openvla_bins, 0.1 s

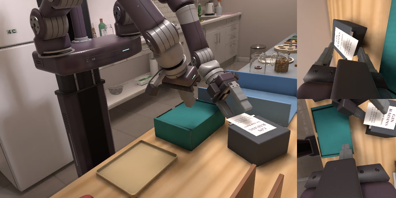R 120 7 687, 40 66 63, 73 19 -66, 0. L 273 43 714, 40 81 -44, -19 54 82, 70. Base. Camera 1283, -9 -92 -39

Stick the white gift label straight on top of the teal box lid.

128 128 128 128 128 128 9 128 128 128 128 128 128 99 128 128 128
